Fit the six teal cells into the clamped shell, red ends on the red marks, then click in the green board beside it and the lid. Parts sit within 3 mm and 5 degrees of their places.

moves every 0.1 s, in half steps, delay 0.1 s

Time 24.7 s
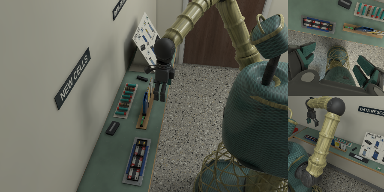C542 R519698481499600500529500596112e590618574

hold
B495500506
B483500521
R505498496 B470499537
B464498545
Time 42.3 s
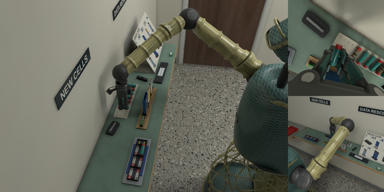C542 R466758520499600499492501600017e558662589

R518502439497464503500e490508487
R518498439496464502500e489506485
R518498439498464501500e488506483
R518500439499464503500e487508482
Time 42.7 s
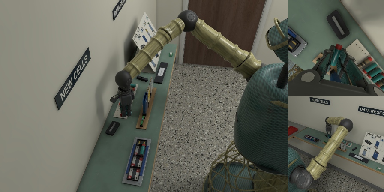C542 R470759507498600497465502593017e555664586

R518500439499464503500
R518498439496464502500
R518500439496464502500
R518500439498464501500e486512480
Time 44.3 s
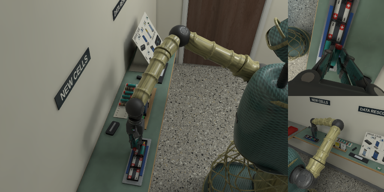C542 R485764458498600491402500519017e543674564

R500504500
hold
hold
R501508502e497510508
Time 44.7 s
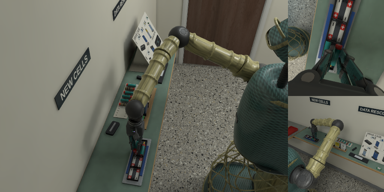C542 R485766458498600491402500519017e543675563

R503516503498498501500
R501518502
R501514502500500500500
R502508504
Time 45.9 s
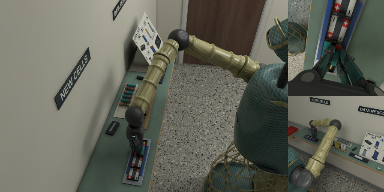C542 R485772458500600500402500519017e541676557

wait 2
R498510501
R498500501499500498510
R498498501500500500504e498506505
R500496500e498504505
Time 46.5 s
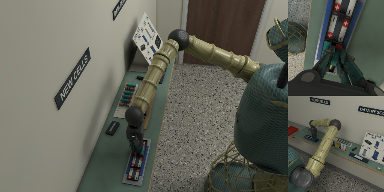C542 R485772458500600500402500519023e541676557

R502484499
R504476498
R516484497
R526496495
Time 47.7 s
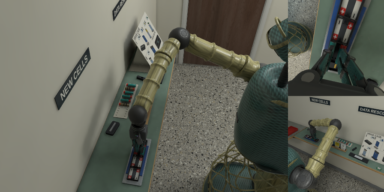C542 R489769457500600500402500519021e542675558

R500524500
R501506502
R497474508500504500500
R494444520500510500505e516474521
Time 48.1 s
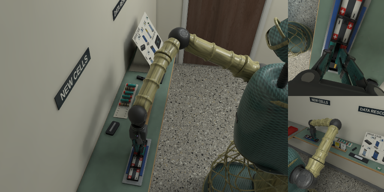C542 R489769457500600500402500519021e542674558

R490442544500522500500
R485466568500532500500
R482486576500536500500e520482553
R480496577500536500500
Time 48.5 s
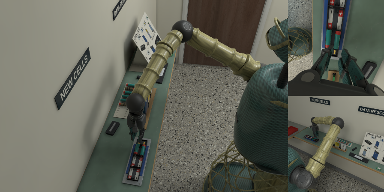C542 R486759469500600500407500537026e547668565

R480498577500536500500
R482500576500536500500
R482500576502536499500e518494544
R480500577502536499500e516498543
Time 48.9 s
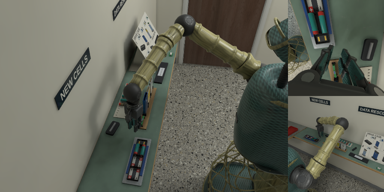C542 R482759486500600499421500561026e551665575

R480502577500536500500
R482500576500536500500
R484500576502538499500e519494536
R480500577502538499500
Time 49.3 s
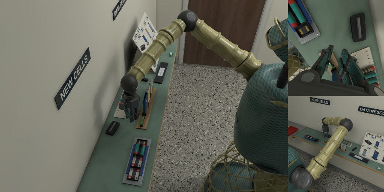C542 R478759503500600499441500581026e555663585

R480500577500536500500
R481498575500536500500
R484500576502536499500e517498532
R482502576502536499500e517502532
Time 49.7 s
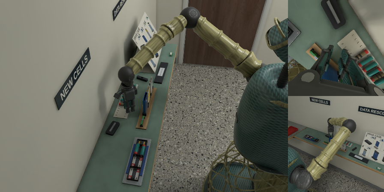C542 R473759520500600499467501594026e559662593

R480500577500536500500e518500529
R480498577501536502500e517498527
R482498576503536501500e515498524
R483504574502536499500e513502523
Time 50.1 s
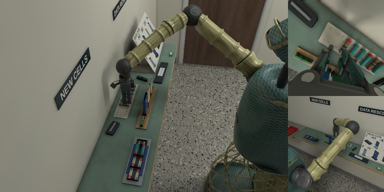C542 R469759537500600499494501600026e563662600

R484514567500532500500e507506521
R486524557500526500500e503510516
R492532535502516499500e497512508
R497530512503508501500e495512503
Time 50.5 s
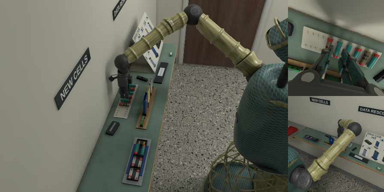C542 R466763551500600499517501599026e565664604

R498518501e496506500
R502506499500500500500e497502499
hold
hold
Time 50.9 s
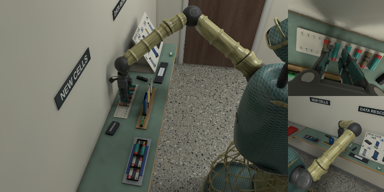C542 R466766552500600500519500598026e564665605

R499508498
R499516498
R500524500500502500500
R502526499
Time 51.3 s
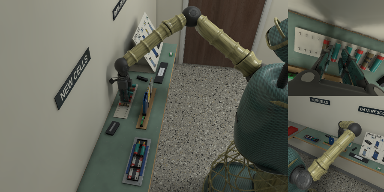C542 R465769552500600500519500598026e563666604

R501522497
R499516498
R500508500
hold
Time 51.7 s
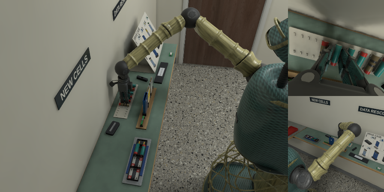C542 R465773552500600500520500598026e562668604

R502500499500500500482
hold
hold
R500498500
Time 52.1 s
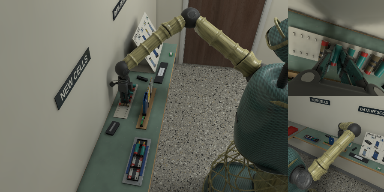C542 R466773552500600500520500598017e562668604

R500496500
R500484500
R501468497e509490505
R503446488500496500500e512482501
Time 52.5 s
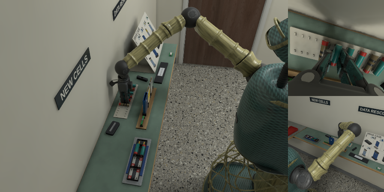C542 R465771552500600500520500598017e562667604

R505434473500488500500e515474493
R510448445499478503500e505478482
R515470418499468503500e495486476
R519488408498464501500e487494471
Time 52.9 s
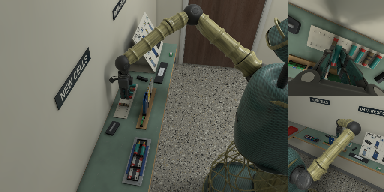C542 R467760543499600499507501600017e565663603

R519496408498464501500e483500473
R520500409499462503500
R519500408497462503500
R519500408496464502500e481506469
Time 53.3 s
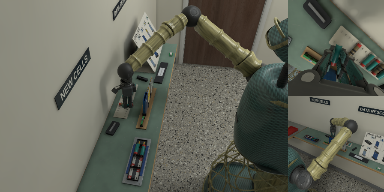C542 R472759523498600498478501598017e561662596

R518500410498464501500e479508468
R518498410496464502500e477508464
R519498408496464502500e479508464
R521500407497464503500e477510460
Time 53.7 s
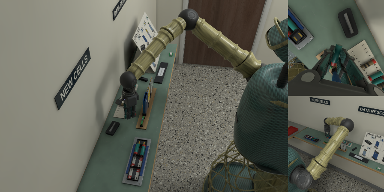C542 R476759503497600496452502588017e557662588

R519500408497464503500e478508457
R520498409499462503500e477510455
R520500409499462503500e476514454
R517500408496464502500e478514453
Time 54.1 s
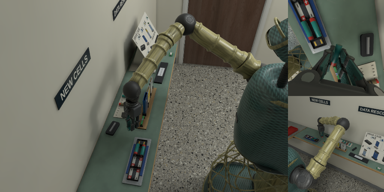C542 R481759482497600495429501570017e552664578

R519498408496464502500e479514450
R520498409497464503500e478516448
R520500409497464503500e480516447
R520500409497464503500e480518443
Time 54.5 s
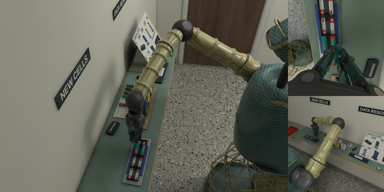C542 R485759462497600492412501548017e547668566

R519502412499464503500e480520443
R518512419498468501500e480524447
R515524432498474501500e484526455
R508530459498484501500
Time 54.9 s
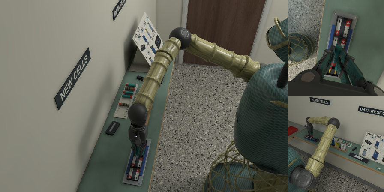C542 R489761443498600491403500524017e543672553

R504530485498494501500
R502518499498498501500
hold
hold
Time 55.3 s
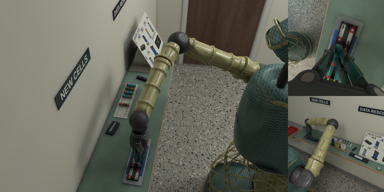C542 R490766440498599490402500518017e541676549

hold
R499508498
R499516498
R499518498
R500514500
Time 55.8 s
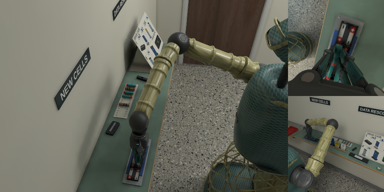C542 R490768440498599490402500518017e541677549

R502508504503500501500
R503504507
R502506504508500498500
R500508500514500496500
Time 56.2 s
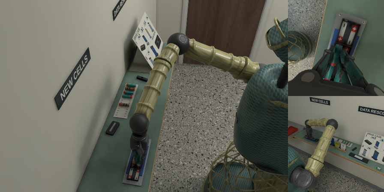C542 R490770440498600491402500518017e541677549

R499514498512500497500e496508471
R499516498508500498500e495510480
R500514500e497508488
R500520500e496510495
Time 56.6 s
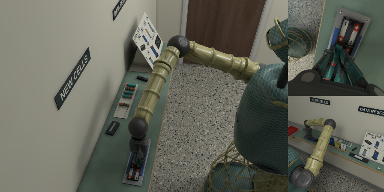C542 R490772440500600499402500518017e540677543

R500520500e495510498
Re496510500
hold
hold
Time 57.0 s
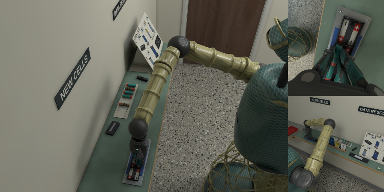C542 R490772440500600500402500519017e540677542

R500510500
R500502500500500500510
R500500500500500500504
hold
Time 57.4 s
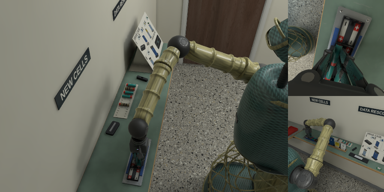C542 R490772440500600500402499519020e540677542

hold
R500496500
R500484500
R501468502500502500500e504490509
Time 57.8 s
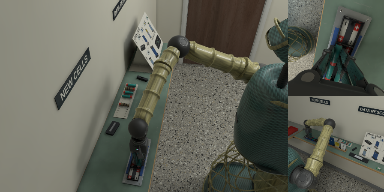C542 R490771440500600500402500519021e540677542

R498448519500506500500
R492440541500514500505
R489454571500524500500
R488480594499532498500e518476573
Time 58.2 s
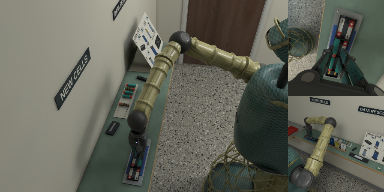C542 R489761444499600500403499524023e543671546

R484496604499536498500e517484580
R482500605500536500500e519484575
R484500604502536499500e522484571
R487500605502536499500e525486570
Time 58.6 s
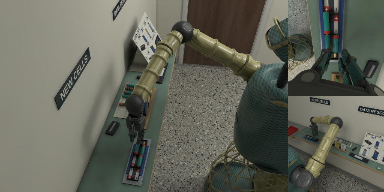C542 R486759466500600499412500548026e547666563

R485500606502536499500e526486567
R484498604500536500500e527488564
R483498602500536500500e527490563
R485502606502536499500e528492560
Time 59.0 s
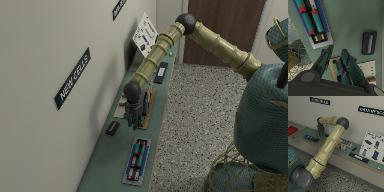C542 R482759489500600499429500571026e553663579

R485500606502536499500e529492557
R484500604502536499500e530494555
R484500604502536499500e530496552
R485500606502536499500e530496550
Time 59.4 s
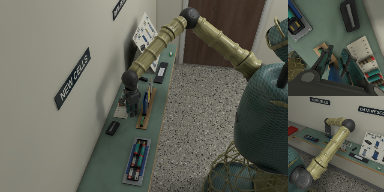C542 R478759513500600499452500588026e559662592

R484498604500536500500e529496548
R484498604500536500500e530498546
R485500606502536499500e528502542
R484500604502536499500e525504541
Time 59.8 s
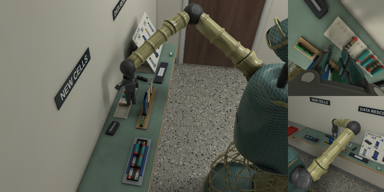C542 R475759536500600499478501598026e566662604

R484500604503536501500e525504539
R486502603503536501500e523504536
R487512592500532500500e518508529
R488524574500526500500e508514523
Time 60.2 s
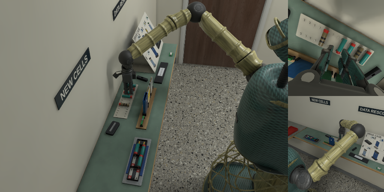C542 R471759560500600500506500600026e571663613

R492534545502516499500e500516513
R496530515e495512504
R500518500
R501506497501500502500
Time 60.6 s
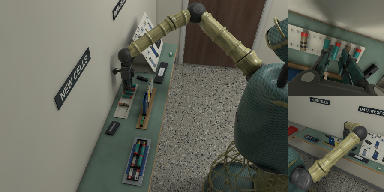C542 R469766571500600499519500598026e571667616

hold
hold
R502508499
R502516499
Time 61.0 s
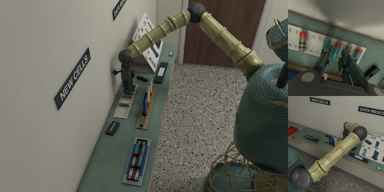C542 R469766571500600500519500598026e572666616

R502522499
R499524498
R499522498
R502516499
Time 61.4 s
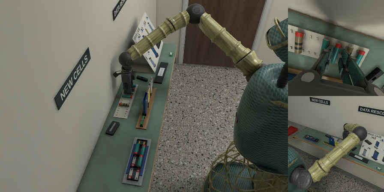C542 R469771571500600500519500598026e570668616

R502508499
hold
R499500498500500500482
hold
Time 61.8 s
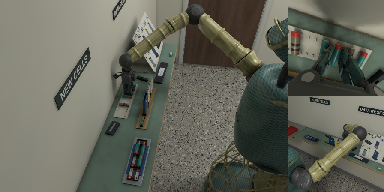C542 R469773571500600500519500598026e570669616

hold
hold
R500496500
R500484500
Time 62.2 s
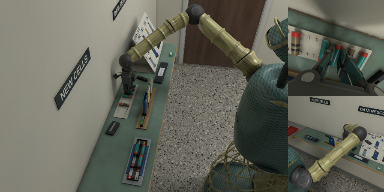C542 R469773570500600500519501598017e570669616

R501468497e507490501
R502444486500496500500e511484499
R504432470500490500500e511474491
R505446438500478500500e499478478
